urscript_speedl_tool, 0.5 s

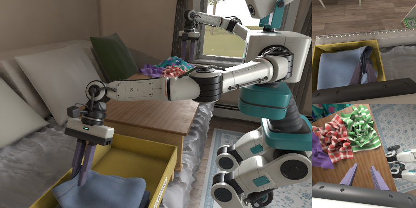R 204 271 1397, 0 100 0, 67 0 -75, 52. L -215 446 492, -22 89 -39, -95 -9 31, 15. Base. Camera 1184, 1 39 92, 100 -2 0

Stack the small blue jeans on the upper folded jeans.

speedl(in_tool([0.000, 0.000, 0.000, 0.00, 0.00, 0.00]), a=5) # right
rq_move(152) # right
speedl(in_tool([-0.005, 0.009, 0.010, -0.04, 0.00, 0.00]), a=5) # left
rq_move(238) # left
set_base([0.000, 0.000, 0.000])
